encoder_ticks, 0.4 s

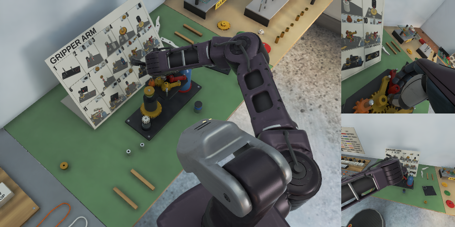R joints 91 28 -121 77 58 -71 120, 612 -209 151, 6 1 -100, 58 -82 3, 21, tips 13 23 105, 20 56 105, 5 56 106, -8 34 55, -18 33 49. Torso joints 710. Base. Camera -8 121 1022, 46 -26 -85, -49 -87 0
3083,2363,669,2920,2704,1235,3410,21,13,23,105,20,56,105,5,56,106,-8,34,55,-18,33,49,710,0,0,2048

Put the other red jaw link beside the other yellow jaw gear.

3136,2380,667,2975,2729,1209,3400,23,13,21,105,20,57,105,5,56,106,-8,34,54,-18,33,49,710,0,0,2048
